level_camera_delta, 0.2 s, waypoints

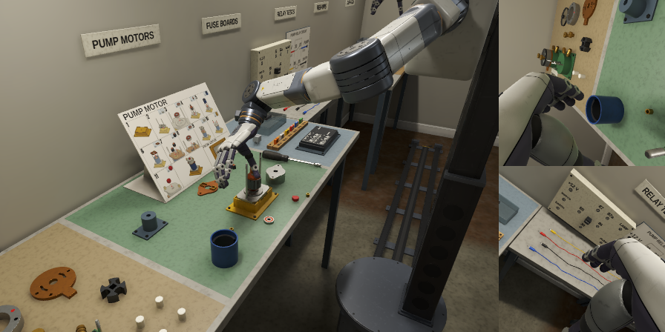R 593 114 1600, 0 100 0, -86 0 51, 96, tips 15 -12 123, 21 106 124, 4 106 125, -13 107 122, -28 104 102. L -24 446 755, 23 87 -43, 86 2 51, 88, tips 15 5 124, 21 -98 126, 4 -98 126, -12 -99 122, -28 -99 105. Camera 608, 0 48 88, 100 0 0

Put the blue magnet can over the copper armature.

R500500500 L493507478509481506500t500500500i500500500m500500500r500501500l500500500
